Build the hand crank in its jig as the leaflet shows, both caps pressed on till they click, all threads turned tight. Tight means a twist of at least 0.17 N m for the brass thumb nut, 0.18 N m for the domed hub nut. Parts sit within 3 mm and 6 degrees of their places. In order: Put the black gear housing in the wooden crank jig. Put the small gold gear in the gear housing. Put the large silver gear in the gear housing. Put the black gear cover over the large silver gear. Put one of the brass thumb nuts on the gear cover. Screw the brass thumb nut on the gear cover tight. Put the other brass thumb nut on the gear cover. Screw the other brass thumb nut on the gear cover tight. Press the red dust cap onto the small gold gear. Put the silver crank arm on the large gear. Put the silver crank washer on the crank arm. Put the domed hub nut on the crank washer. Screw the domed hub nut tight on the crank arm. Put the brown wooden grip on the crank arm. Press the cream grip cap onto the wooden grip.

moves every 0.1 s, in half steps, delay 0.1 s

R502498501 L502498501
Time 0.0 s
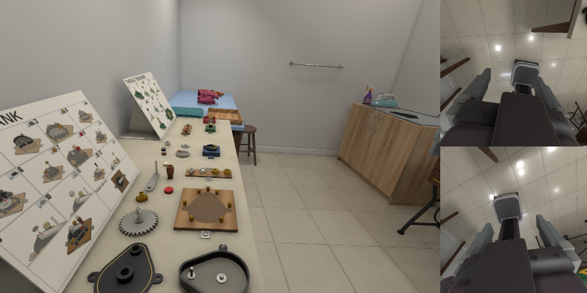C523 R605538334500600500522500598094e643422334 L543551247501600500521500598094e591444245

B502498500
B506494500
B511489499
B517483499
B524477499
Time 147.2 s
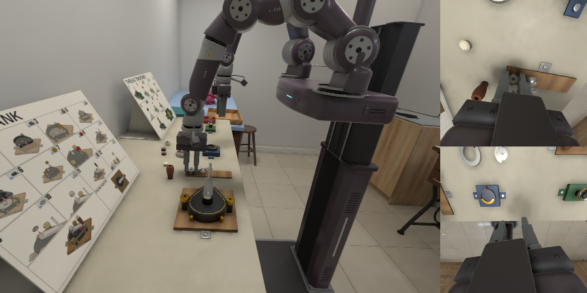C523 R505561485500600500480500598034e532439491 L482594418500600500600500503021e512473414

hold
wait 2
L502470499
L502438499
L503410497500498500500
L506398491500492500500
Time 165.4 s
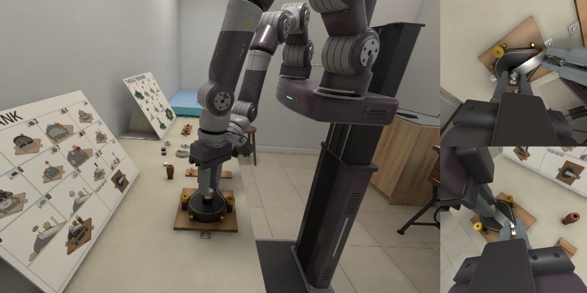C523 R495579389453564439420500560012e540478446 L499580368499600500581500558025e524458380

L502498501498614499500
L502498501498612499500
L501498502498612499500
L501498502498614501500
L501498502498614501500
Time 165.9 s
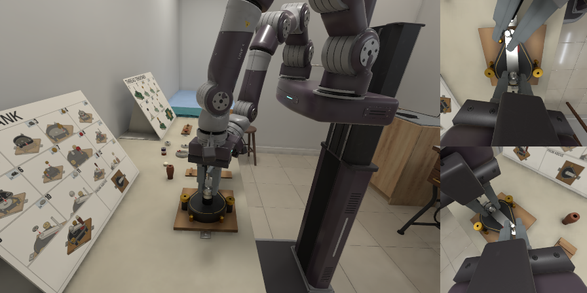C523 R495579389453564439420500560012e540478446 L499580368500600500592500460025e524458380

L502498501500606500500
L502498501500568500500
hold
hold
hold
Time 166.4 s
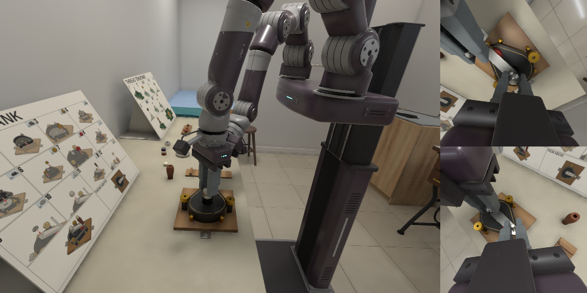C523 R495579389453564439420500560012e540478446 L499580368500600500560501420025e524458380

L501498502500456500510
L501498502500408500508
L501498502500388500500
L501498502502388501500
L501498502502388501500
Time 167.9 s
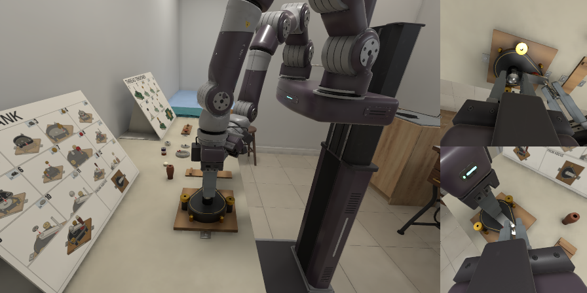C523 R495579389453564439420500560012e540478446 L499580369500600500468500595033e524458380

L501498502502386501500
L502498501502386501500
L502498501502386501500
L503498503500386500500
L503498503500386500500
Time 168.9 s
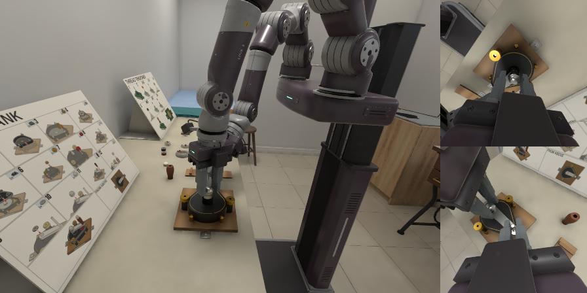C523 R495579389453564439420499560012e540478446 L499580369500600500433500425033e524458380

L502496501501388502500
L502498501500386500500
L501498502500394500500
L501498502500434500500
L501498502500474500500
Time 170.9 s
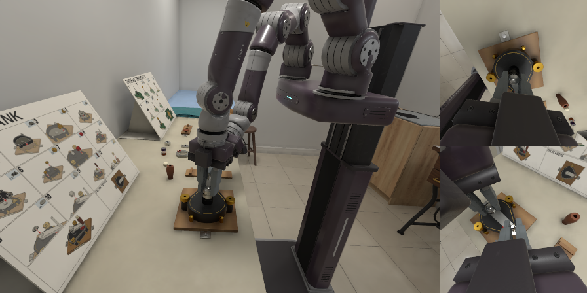C523 R495579389453564439420500560012e540478446 L499580368500600500420500560025e524458380

L503498503500616500500
L503498503500614500500
L503498503500612500500
L503498503498614499500
L503498503498614499500
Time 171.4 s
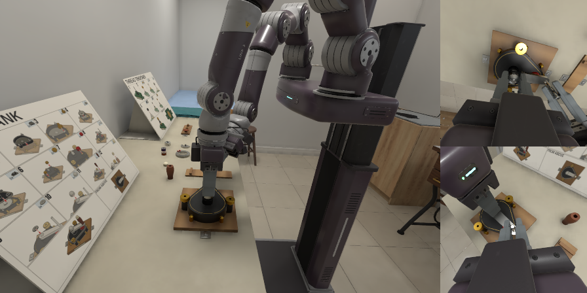C523 R495579389453564439420500560012e540478446 L499580368499600500512500599025e524458380

L503498503500612500500
L503498503500614500500
L501498502498614499500
L501498502498614499500
L501498502498614499500
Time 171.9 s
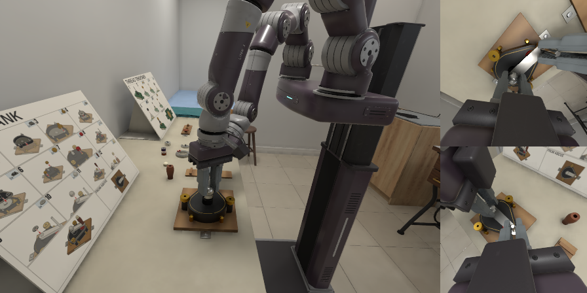C523 R495579389453564439420500560012e540478446 L499580369500600500592500540025e524459380

L504498501498614499500
L502498501498614499500
L501498502500612500500
L501498502500612500500
L501498502499606502500
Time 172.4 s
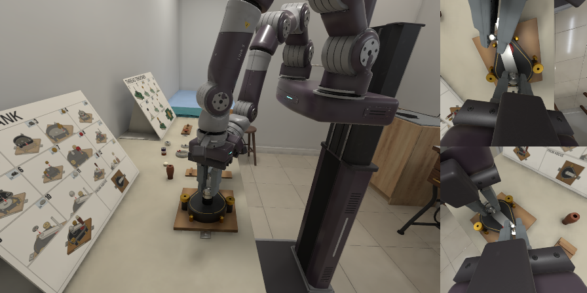C523 R495579389453564439420500560012e540478446 L499580369500600500581500441025e524459380

L501498502499568502500
L501498502499526502500
hold
hold
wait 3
L501496504
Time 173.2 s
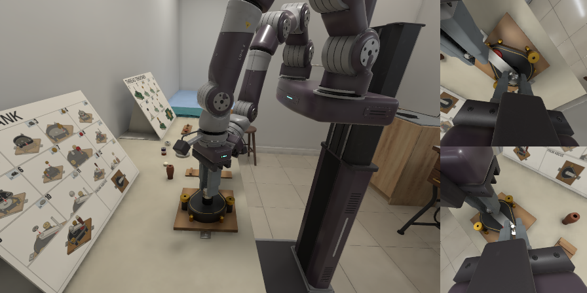C523 R495579389453564439420500560012e540478446 L499580369500600500559500420025e524459380

hold
hold
L501496504502454501510
L501496504502408501508
L501498502502388501500
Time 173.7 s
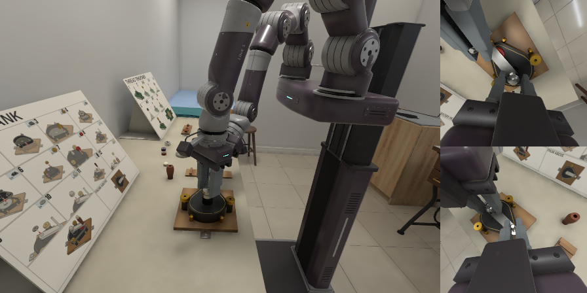C523 R495579389453564439420500560012e540478446 L499580369500600500582500443033e524458380

L502498501502386501500
L502498501502384501500
L501498502500386500500
L501498502500386500500
L501498502502388501500
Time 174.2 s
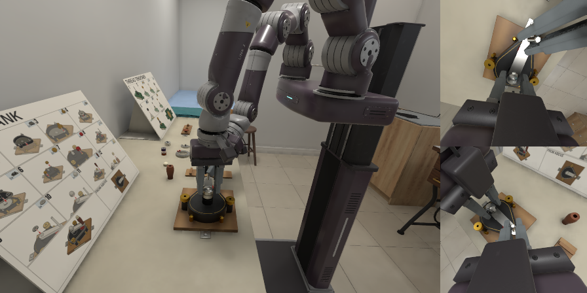C523 R495579389453564439420500560012e540478446 L499580369499600500590501543033e524458380

L501498502502388501500
L501498502502386501500
L501498502500386500500
L502498501500386500500
L501498502502388501500
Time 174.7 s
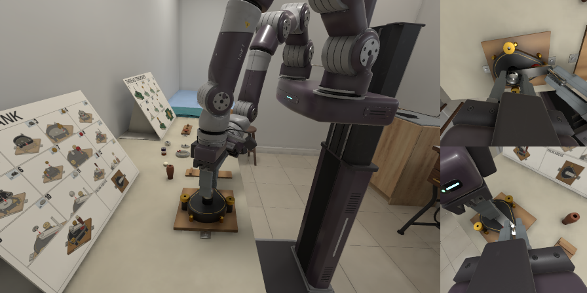C523 R495579389453564439420500560012e540478446 L499580369499600500509500600033e524458380

L501498502502388501500
L501498502502386501500
L502498501502386501500
L502496501502386501500
L501496502502388501500
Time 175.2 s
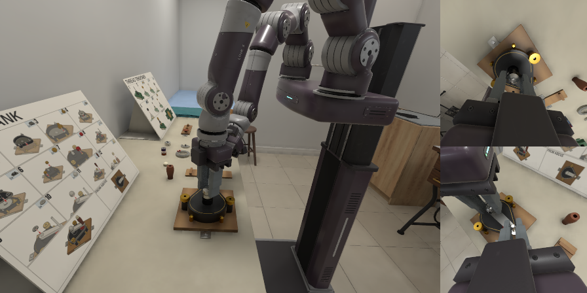C523 R495579389453564439420500560012e540478446 L498580369500600500419499559033e524458380

L501498502502386501500
L501498502500388500500
L501498502500386500500
L503498503502386501500
L503498503502386501500
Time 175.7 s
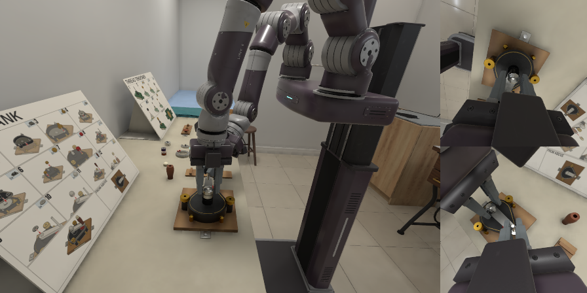C523 R495579389453564439420500560012e540478446 L498580369500600500409500460033e524458380

L502498501500386500500
L501498502500386500500
L501498502500386500500
L501498502502386501500
L501498502501394502500
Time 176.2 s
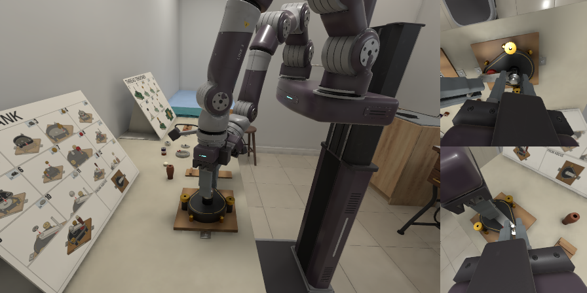C523 R495579389453564439420500560012e540478446 L498580369500600501489501401033e524458380

L502496501499434502500
L502496501498474499500
L501498502
hold
hold
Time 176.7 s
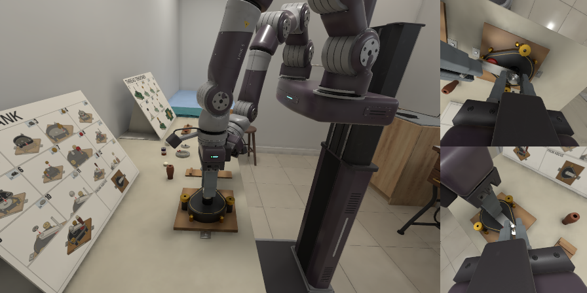C523 R495579389453564439420500560012e540478446 L498580369500600500519500402033e524458380

L502498501500548500467
L502498501500594500500
L502498501500612500500
L503498503498614499500
L501498502498614501500
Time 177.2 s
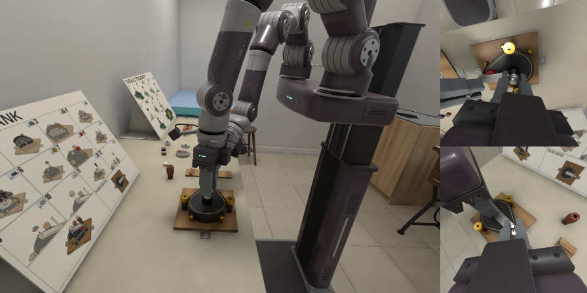C523 R495579389453564439420499560012e540478446 L499580369500600500447500415024e524458380

L501498502500614500500
L502498501500614500500
L502498501498614499500
L502498501498614501500
L502498501498614501500
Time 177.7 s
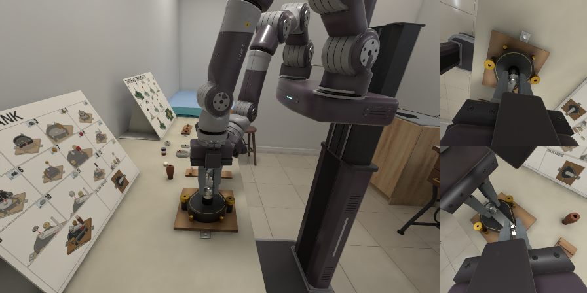C523 R495579389453564439420500560012e540478446 L499580369500600500400500503024e524458380

L502498501498612499500
L502498501498614499500
L502498501498614499500
L502498501498614501500
L502498501498614499500
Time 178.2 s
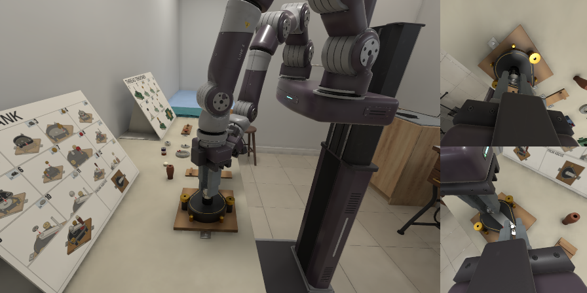C523 R495579389453564439420500560012e540478446 L499580368499600500452500588024e524459380

L502498501498612499500
L501498502498612499500
L501498502498614499500
L501498502500616500500
L504498501500614500500
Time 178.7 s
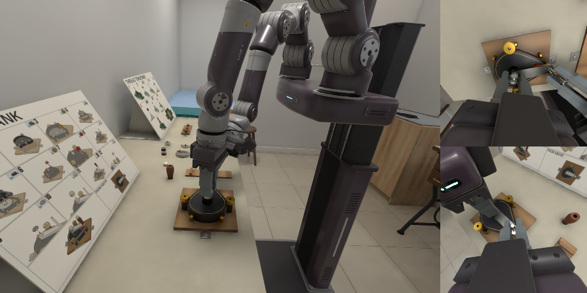C523 R495579389453564439420500560012e540478446 L498580368500600500552500586024e524459380

L504498501498612501500
L504498501498614501500
L502498501498614499500
L502498501498614499500
L502498501498614499500
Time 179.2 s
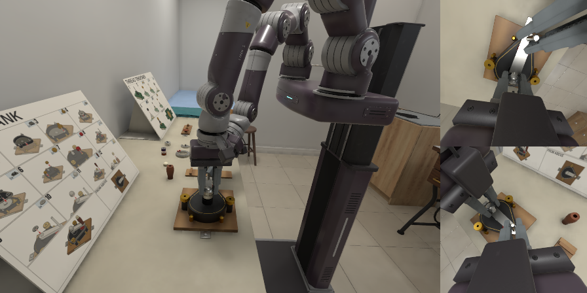C523 R495579389453564439420500560012e540478446 L499580368500600500600500500024e524459380

L502498501498616501500
L502498501498614501500
L502498501498606499500
L501498502498568499500
L501498502500526500500
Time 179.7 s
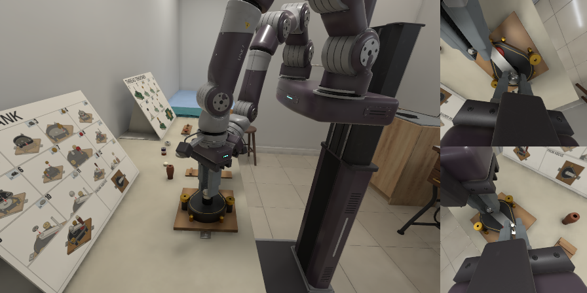C523 R495579389453564439420500560012e540478446 L499580368500600500561500421024e524459380

hold
hold
L502498501499454502510
L502498501499408502509
L501498502502388501500
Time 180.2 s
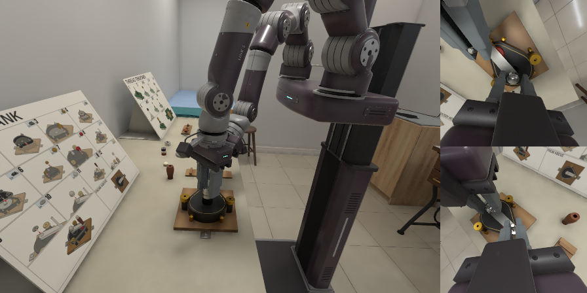C523 R495579389453564439420500560012e540478446 L499580368499600500582500442033e524459380

L501498502502386501500
L501498502500386500500
L503498503500386500500
L503498503502386501500
L502498501502386501500
